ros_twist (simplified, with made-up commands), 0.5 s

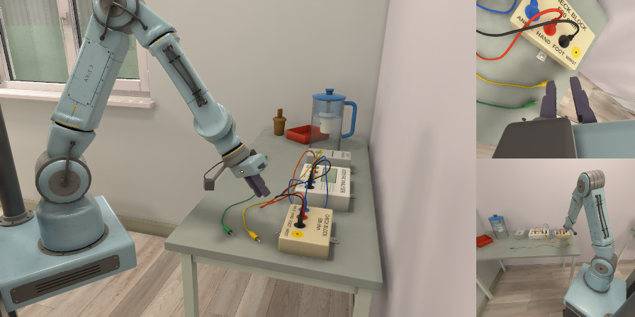R 446 -270 899, 37 -43 -82, -7 -90 44, 21. Base. Camera -16 -880 1268, 51 78 -35, 84 -55 0

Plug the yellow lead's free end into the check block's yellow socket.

twist: {linear: {x: -0.015, y: 0.010, z: -0.005}, angular: {x: -0.21, y: 0.52, z: 0.47}}
gripper: {position: 0.021}
cmd_vel: {linear: {x: 0.000, y: 0.000}, angular: {z: 0.000}}
